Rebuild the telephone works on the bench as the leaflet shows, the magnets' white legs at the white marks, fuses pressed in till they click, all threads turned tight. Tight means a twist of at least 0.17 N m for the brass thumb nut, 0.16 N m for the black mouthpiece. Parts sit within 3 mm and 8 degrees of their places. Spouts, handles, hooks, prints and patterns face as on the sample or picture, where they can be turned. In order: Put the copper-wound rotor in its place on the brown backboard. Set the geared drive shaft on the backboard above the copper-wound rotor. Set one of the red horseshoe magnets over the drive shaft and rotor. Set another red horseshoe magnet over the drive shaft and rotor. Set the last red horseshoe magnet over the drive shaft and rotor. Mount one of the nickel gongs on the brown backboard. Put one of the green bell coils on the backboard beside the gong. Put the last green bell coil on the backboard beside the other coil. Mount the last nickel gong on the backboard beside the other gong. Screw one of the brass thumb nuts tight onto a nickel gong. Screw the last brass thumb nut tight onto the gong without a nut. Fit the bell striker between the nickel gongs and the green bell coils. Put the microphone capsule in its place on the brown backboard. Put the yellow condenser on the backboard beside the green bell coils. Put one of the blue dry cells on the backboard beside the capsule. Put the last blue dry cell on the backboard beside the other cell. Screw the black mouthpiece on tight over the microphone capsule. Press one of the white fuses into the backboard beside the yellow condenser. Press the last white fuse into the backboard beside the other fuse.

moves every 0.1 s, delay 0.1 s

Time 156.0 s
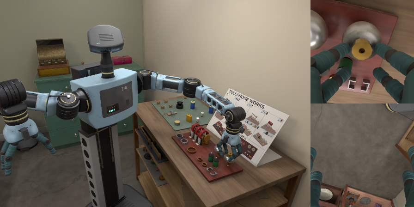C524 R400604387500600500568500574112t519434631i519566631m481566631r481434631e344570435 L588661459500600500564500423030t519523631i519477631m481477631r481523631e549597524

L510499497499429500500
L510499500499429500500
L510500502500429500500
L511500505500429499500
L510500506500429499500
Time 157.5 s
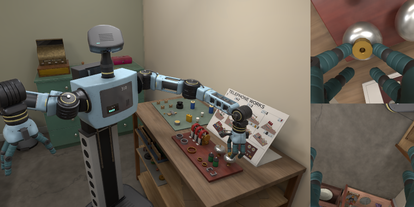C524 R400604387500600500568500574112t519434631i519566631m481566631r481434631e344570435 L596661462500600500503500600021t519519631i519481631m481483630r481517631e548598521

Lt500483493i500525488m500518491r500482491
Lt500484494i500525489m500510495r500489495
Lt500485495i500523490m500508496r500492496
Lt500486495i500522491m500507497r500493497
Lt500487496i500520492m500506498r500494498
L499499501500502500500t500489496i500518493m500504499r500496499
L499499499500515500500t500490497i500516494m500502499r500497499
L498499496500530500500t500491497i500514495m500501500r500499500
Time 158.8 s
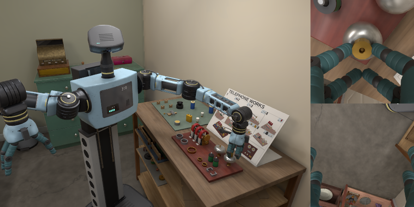C524 R400604387500600500568500574112t519434631i519566631m481566631r481434631e344570435 L595661459500600500568500573020t519517631i519482631m481492628r481508628e547598518

L488500498500572500500t500495499i500508498m500496501r500504501
L488499501500571500500m500498501r500502501e504496508
L489499504501571500500t500492498i500511497m500501500r500499500
L490500506501571500500i500511496m500503499r500497499
L491500508500572501500t500493497i500510496m500502499r500498499
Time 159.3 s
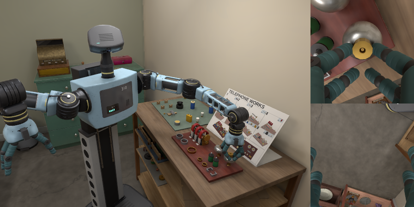C524 R400604387500600500568500574112t519434631i519566631m481566631r481434631e344570435 L590661457501600500596499473020t519518631i519482631m481489629r481511629e548597521

L492500510500572501500t500495498i500508497m500499500r500501500
L494500512500571501500t499496499i500507498m500497501r500503501
L496499512500571500500
L499499513500571500500t500493498i500511497m500501500r500499500
L502500513500571500500i500511496m500503499r500497499
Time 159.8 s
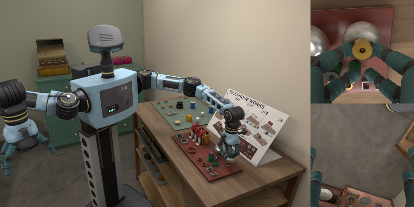C524 R400604387500600500568500574112t519434631i519566631m481566631r481434631e344570435 L587661461500600500521500402020t519518631i519482631m481489629r481511629e550597528

L504500512500571501500t500492498
L506500511501571501500t500493498i500510497m500501500r500499500
L508500509501572500500i500509497m500499500r500501500
L509500507500572500500t500494499i500508498m500498501r500502501
L510500505500572500500t500495499i500507498m500497501r500503501
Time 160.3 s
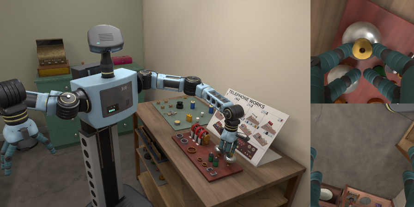C524 R400604387500600500568500574112t519434631i519566631m481566631r481434631e344570435 L589661465500600501423501436020t519518631i519482631m481491628r481509628e551597532

L511500503500571500500t500496499i500506498m500496501r500504501
L511500500500570500500i500506498m500496501r500504501
L509500498500562500500t500497499i500505498
L507500498500550500500m500497501r500503501
L504500499500531500500t500495498i500507498m500501500r500499500
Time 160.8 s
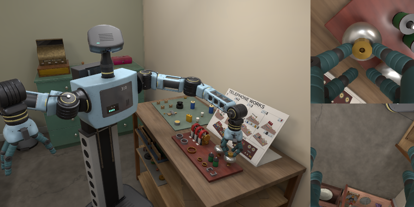C524 R400604387500600500568500574112t519434631i519566631m481566631r481434631e344570435 L593661466500600500407500537020t519518631i519481631m481486629r481513629e551597530

L502500500500515500500t500494498i500509497m500503499r500497499
Lt499493497i500511496m500506498r500494498
Lt499492498i500512496
hold
Lt500495499i500509498m500501500r500499500
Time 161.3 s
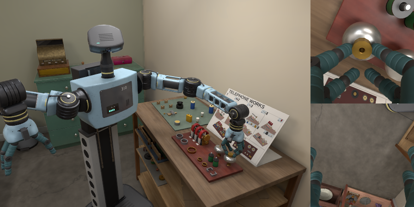C524 R400604387500600500568500574112t519434631i519566631m481566631r481434631e344570435 L594661466500600500421500561020t519517631i519482631m481490628r481510628e550598528

Lt500498499i500503499m500499500r500501500
Lt500501500i500499500m500497501r500503501
Lt500503500i500497500m500495501r500505501
Lt500505500i500495500m500493501r500507501
Lt500506500i500494500m500491502r500510502
Lt500503500i500497500m500491502r500509502
L499499501
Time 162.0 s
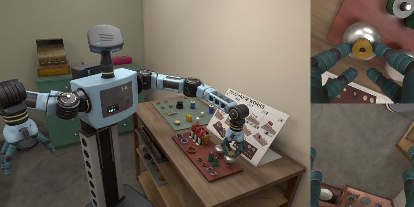C524 R400604387500600500568500574112t519434631i519566631m481566631r481434631e344570435 L595661466500600500420500561029t518522631i519477631m481484629r481516629e550598528

L499499501500498500500m500495501r500505501
L497499502500486500500
L495499503500470500500
L492499504500452500500
L490499504500440500500m500499500e502496509
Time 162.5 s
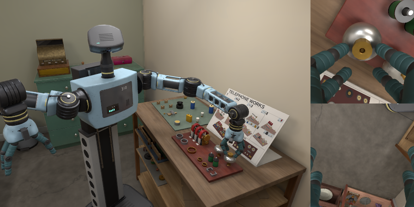C524 R400604387500600500568500574112t519434631i519566631m481566631r481434631e344570435 L594661466500600500412500548032t518524631i519476631m481477631r481523631e551598529

L489500503500433500500
L489500500500430500500
L489500497500429500500
L490499495500429500500
L491499494499429500500
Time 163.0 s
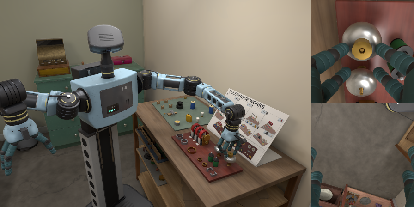C524 R400604387500600500568500574112t519434631i519566631m481566631r481434631e344570435 L589661466500600501412500453032t518524631i519476631m481477631r481523631e551597532

L493499492499430499500
L496500491500430499500
L498500490500429500500
L500500490500429500500
L502499490499429500500
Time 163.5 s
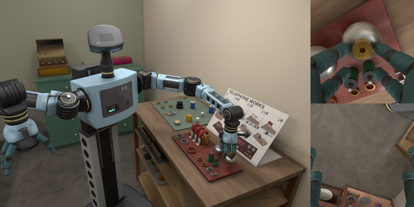C524 R400604387500600500568500574112t519434631i519566631m481566631r481434631e344570435 L587661462500600500500500400032t518524631i519476631m481477631r481523631e551597529

L505499492500430500500
L507499493500430500500
L509499495500430499500
L510500496500429499500
L510500499500429499500
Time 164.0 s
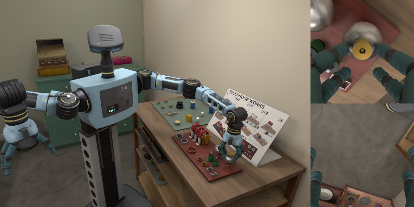C524 R400604387500600500568500574112t519434631i519566631m481566631r481434631e344570435 L590661458500600500588500453032t518524631i519476631m481477631r481523631e549598522

L510500501500429500500
L510499504500430499500
L509499506500430499500
L508499508499430499500
L507500510499431500500
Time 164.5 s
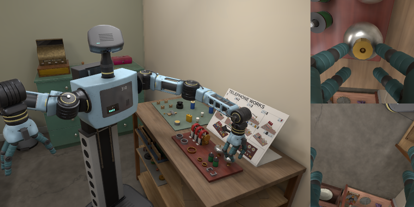C524 R400604387500600500568500574112t519434631i519566631m481566631r481434631e344570435 L594661458500600501583499555032t518524631i519476631m481477631r481523631e547598518

L505500510499439500500
L503500509500451500500t500494500i500506500m500505500r500495500e502496504
L501499506500469500500
Lt500494500i500506500m500505500r500495500
Lt500498500i500502500m500502500r500498500
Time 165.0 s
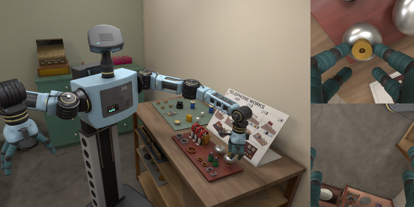C524 R400604387500600500568500574112t519434631i519566631m481566631r481434631e344570435 L596661461500600500513500599024t518520631i519479631m481479631r481520631e548597520

Lt500492497i500513495m500511496r500488496
Lt500485493i500522490m500521491r500479491
Lt500484493i500523490m500521491r500479491
Lt500486495i500521492m500513495r500488495
Lt500488496i500518493m500505498r500495498
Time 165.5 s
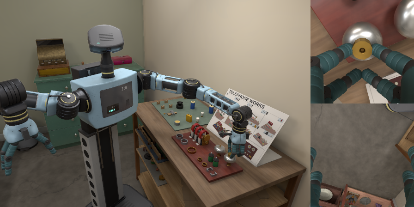C524 R400604387500600500568500574112t519434631i519566631m481566631r481434631e344570435 L596661461500600500510500600019t518517630i519482631m481494626r481506626e548597520

Lt500489496i500516494m500503499r500497499
Lt500491497i500514495m500501500r500499500
Lt500492498i500512496m500499501r500501501
Lt500493498i500510497m500498501r500502501
Li500509497m500497501r500503501
Lt500494498i500507498m500496501r500504501
L499499501t500495498i500506498m500495501r500504501
Lt500495499m500496501
Lt500494498i500508497m500499500r500501500
Lt500491498i500512496m500504499r500496499
